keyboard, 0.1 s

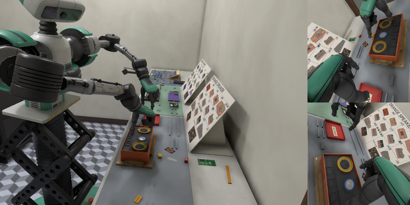R -26 441 790, 0 100 1, 74 -1 68, 63, tips 16 -6 124, 15 100 126, 6 43 74, -10 40 66, -22 39 60. L -10 417 1003, 0 100 0, -64 0 77, 41, tips 15 -9 125, 15 -85 126, 6 -43 74, -10 -40 66, -21 -39 60. Base. Camera 1347, 2 37 93, 100 -5 0

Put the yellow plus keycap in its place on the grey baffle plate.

R> z7 L> x1
